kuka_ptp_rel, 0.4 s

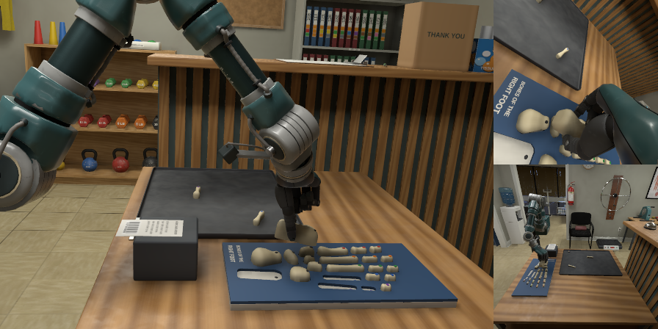R joints 169 27 95 113 -107 -43 -131, 197 -604 85, -3 -16 -99, 97 -24 1, 17, tips 16 24 124, 15 67 126, 7 44 66, -10 42 59, -21 40 53. Torso joints 502. Base. Camera -594 -414 413, 96 -12 -26, -11 -99 6

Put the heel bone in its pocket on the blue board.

PTP_REL {A1 -9.48, A2 -0.83, A3 -8.53, A4 10.45, A5 8.02, A6 -16.00, A7 -19.50}
GRIP(1.7)
SET_torso({t1 1.3})
